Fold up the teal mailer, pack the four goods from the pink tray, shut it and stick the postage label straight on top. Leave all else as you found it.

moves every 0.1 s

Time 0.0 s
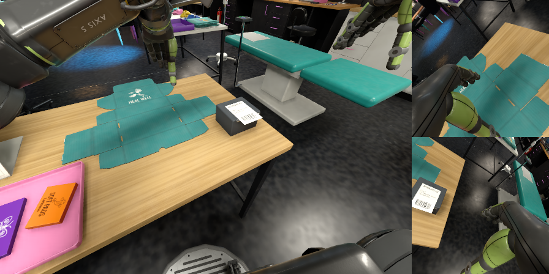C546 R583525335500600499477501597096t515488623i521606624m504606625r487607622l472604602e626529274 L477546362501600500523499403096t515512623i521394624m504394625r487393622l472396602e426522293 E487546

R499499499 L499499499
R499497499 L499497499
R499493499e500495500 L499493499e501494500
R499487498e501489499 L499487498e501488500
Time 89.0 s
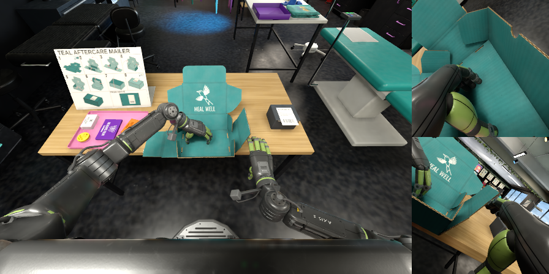C554 R548638323500581558501442581096t515471613i521623612m504623615r487624611l471619590e616602240 L492652353500600501400500496081t514502624i521406625m504407625r487405622l472404607e425598295 E500554

R537531500i501499501e518479493
R532535501i500500501e509489495 L497501497
R526536506e501499498 L493484498e491492503
R519532513i499500500 L489465500t501493501i500504501m500506501r500508500l500508503
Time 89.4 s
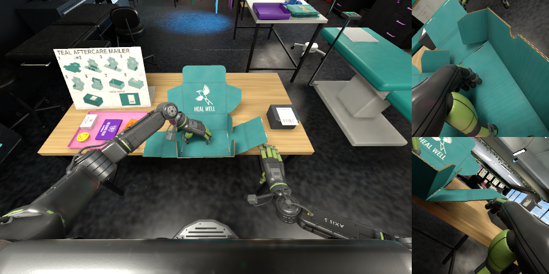C555 R563653324499581558501442581096t515471613i522623613m504623615r487624611l471619590e620596237 L491650353500600500400500496079t515500624i521406625m504406625r487405622l472404607e424596295 E500554

R510518528 L485452505t501480500i500511501m500510500
R502505539 L481453507t501472498i500515500m500511499
R499498528 L477457512t500496499i500506499m500507500r500508500l500511500
R499498509 L473464516t499499500i500509499m500511500r500512500l500510500
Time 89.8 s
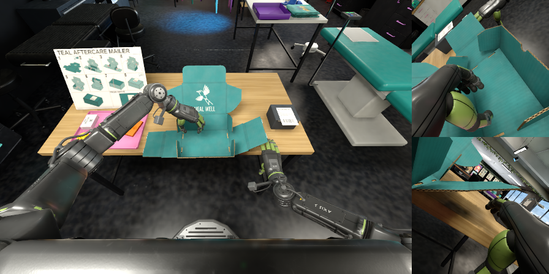C555 R565658337499581558501442581096t515471613i521622613m504623615r487624611l471619590e617600243 L484631356500600501400500496045t516478624i521419626m504417625r487415622l472415610e417589298 E500554

L468478521t499502501i500505500m500504501r500511500l500509499
L465494525i500505500m500505500r500505500l500503500
L472511521t500496499i500503500r500503500l500502500
L482522513t502481495i500511498m500507498
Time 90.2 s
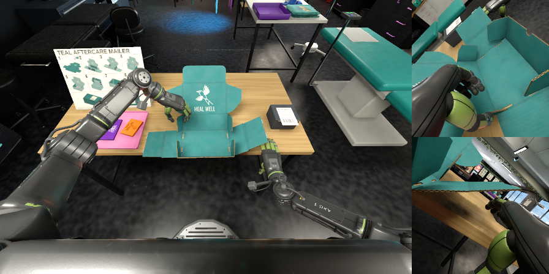C555 R565658337500581558501442581096t515471613i521622613m504623615r487624611l471619590e617600243 L471628366501600500400501496040t515480625i521425625m504424625r487425622l472424609e417584301 E500554

L492528505t500495499i500503500m500502500r500501500
L498527501t500505501i500498500
L500517499
hold
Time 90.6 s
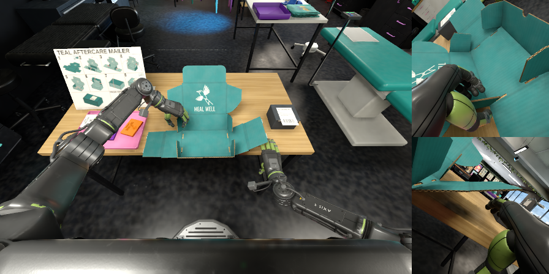C555 R565658337500581558501442581096t515471613i521622613m504623615r487624611l471619590e617600243 L469638368501600500400501496033t515476624i521428625m504427625r487426622l472424609e420586300 E500554

hold
Lt500495500i500505500m500506500r500506500l500505500
Lt500488500i500511500m500512500r500512500l500512500
Li500511500m500512500r500512500l500512500
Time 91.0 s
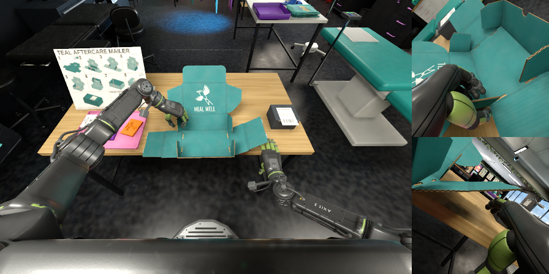C555 R565658337500581558501442581096t515471613i521622613m504623615r487624611l471619590e617600243 L469638368500600500400500496021t515471624i521434625m504435625r487435622l472433610e420586301 E500554

L499499499t500489500i500511500m500511500r500511500l500511500
Lt500497500i500504500m500505500r500506500
Lt500497500i500504500m500503500
Lt500496498m500502499
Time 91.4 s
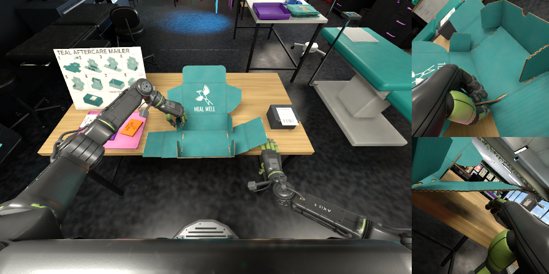C555 R565658337500581558501442581096t515471613i521622613m504623615r487624611l471619590e617600243 L469638368500600500400500496009t515466624i521441625m504442625r487442622l472441610e420586300 E500554

Lt501485495i500508498m500504498r500503499l501504500
Lt502477490i499511495m500506497r501504498
Lt502481492
Lt501486494m500506497l500502499
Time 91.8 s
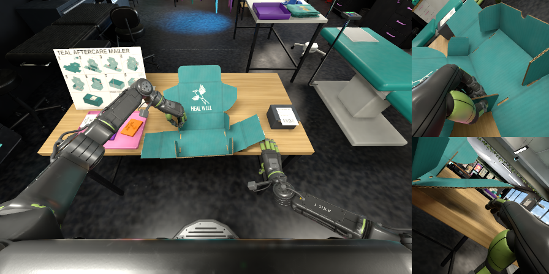C555 R565658337500581558501442581096t515471613i521622613m504623615r487624611l471619590e617600243 L469638368500600500400500496000t516458622i520445624m504444624r488444621l473444610e420586301 E500554

Li500509497r500501500
Lt501488496m501506498
Lt501489496m501505498
Lt500490496l500501500
Lt500492497i500505498m500504498
R500499499 L499498498t499495498i500504499m500503499
Lt499496498
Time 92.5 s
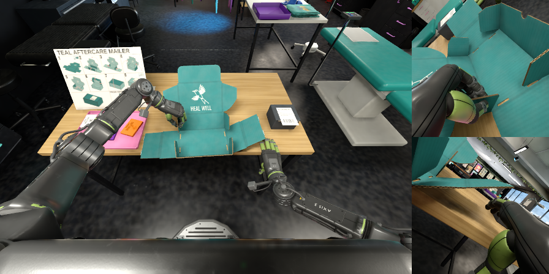C555 R565658337500581558501442581096t515471613i521622613m504623615r487624611l471619590e617600243 L469638368500600500400500496000t516459622i521445625m504445624r488445621l472446609e420586300 E500554

Lt499496499
Lt499496499
hold
Lt501485494i499508496m500505498r500501500
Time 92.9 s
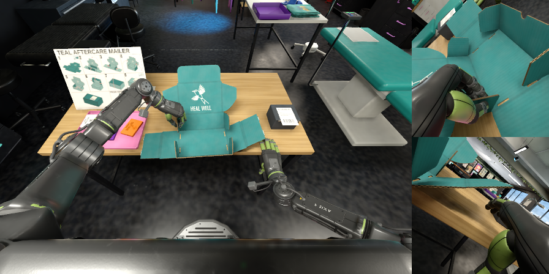C555 R566658337500581558501442581096t515471613i521622613m504623615r487624611l471619590e617600243 L469638367500600500400500496000t516460623i521445625m504445625r488445621l472446609e420587300 E500554

Lt503472486i499516493m500509496r500503499
Lt505464478i498521489m501511494r500504498
Li498521489m501512494
L500501495502500500500t504465479i496522489m501513494l500502500
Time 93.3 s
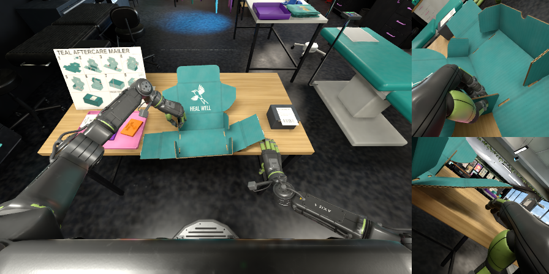C555 R566658337500581558501442581096t515471613i521622613m504623615r487624611l471619590e617600243 L469638367500600500400500496000t517457622i521445624m504446624r488447620l472446609e420587300 E500554

L501504487506500501500i497523488
L502507482509500500500r501502500
L501510481510500500500e478512479
L501512482509500500500
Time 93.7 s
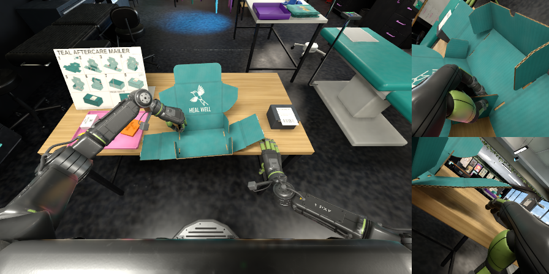C555 R566658337500581558501442581096t515471613i521622613m504623615r487624611l471619590e617600243 L470640362500599512400500497000t517457622i522445625m503447624r488448620l472448609e412591293 E500554

L501513484508500500500
L500511488506500500500
L499507493
hold
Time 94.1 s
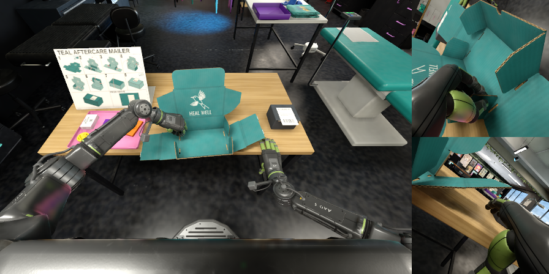C555 R566658337500581558501442581096t515471613i521622613m504623615r487624611l471619590e617600243 L470644359500598522400501497000t517457622i522445625m503447624r488448620l472448609e407594288 E500554

hold
L499502498t502466480i498525487
L499503497
L499505496
L499506496
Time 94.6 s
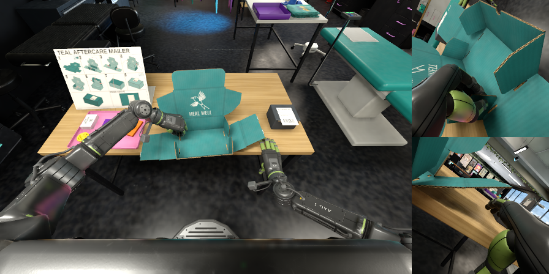C555 R566658337500581558501442581096t515471613i521622613m504623615r487624611l471619590e617600243 L470644358500598522400501497000t516456622i520444625m503447624r488448620l472448609e407594287 E500554

hold
hold
hold
R492486507500497499500
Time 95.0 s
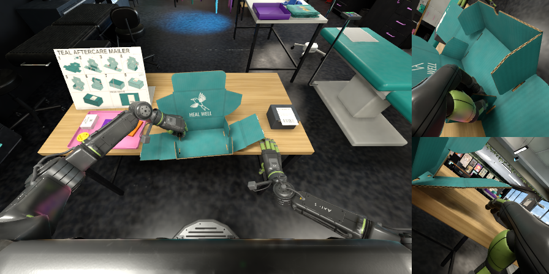C555 R566658337500581558501442581096t515471613i521622613m504623615r487624611l471619590e617600243 L470645358500598522400501497000t516456622i520444625m503447624r488448620l472448609e407595287 E500554

R484472515500493499500 Lt502467480i500526486m502512493
R479465516500493500500e505490518
R476466512500495500500e503492518
R473468505500497500500 Lm497511494
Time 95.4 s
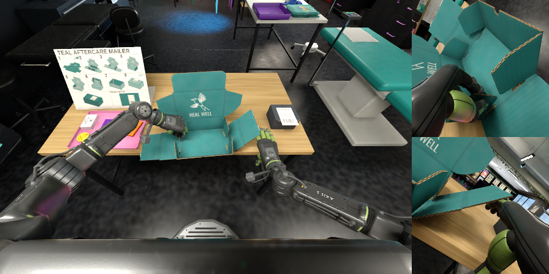C555 R557646343495581558493442581096t515471613i521622613m504623615r487624611l471619590e618597249 L470645358500598522400501497000t517457622i520445625m508447624r489448620l472448609e407595287 E500554

R469472498
R465475495
R464479496499500500500 Lt502468481m501512494
R465485496498500500500e481514516
